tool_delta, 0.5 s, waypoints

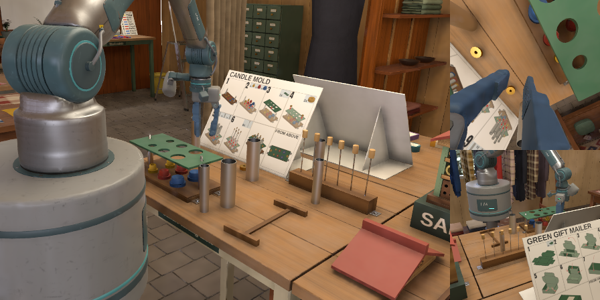R -68 407 1325, -1 100 -1, -99 0 11, 30. Base. Camera 522, 1 33 94, 100 -3 0

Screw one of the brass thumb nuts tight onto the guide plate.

R445490533501500431500 B500500500
